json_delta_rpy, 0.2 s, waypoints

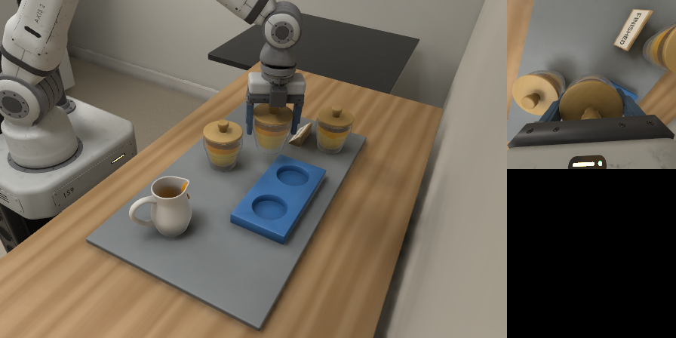R 541 229 914, -1 0 -100, 82 58 0, 86. Camera 856 -452 1394, -36 69 -62, 86 50 6

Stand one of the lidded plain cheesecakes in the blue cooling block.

{"arm": {"position": {"x": 43.6, "y": -90.9, "z": 2.7}, "rotation": {"roll": 0.3, "pitch": -0.3, "yaw": -0.4}, "grip": 0.69}}
